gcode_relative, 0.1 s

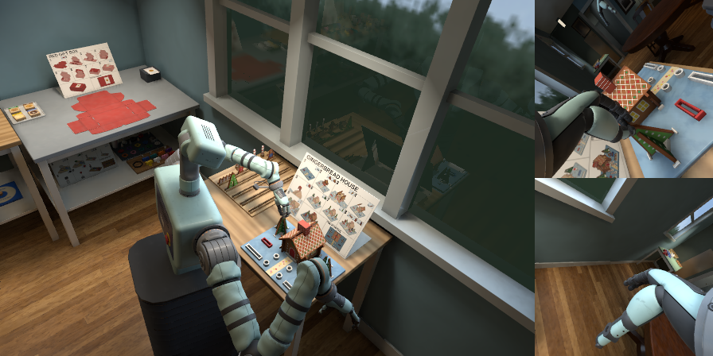R 307 -517 278, 0 0 -100, 70 -71 0, 81, tips 13 -10 103, 18 89 104, 3 90 105. L 423 56 129, 5 -14 -99, -21 97 -15, 7, tips 13 -32 105, 19 -52 106, 5 -51 107. Base. Camera -182 -951 1297, 35 68 -64, 91 -42 5

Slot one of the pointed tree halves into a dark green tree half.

T2 G91 G1 X0.0 Y-0.1 Z7.4 A0.0 B0.0 C0.0 S17.1
T2 M100 (thumb) 0.0 3.8 -0.5
T2 M100 (index) -0.5 -1.9 -0.5
T2 M100 (middle) 0.0 -2.6 -1.0
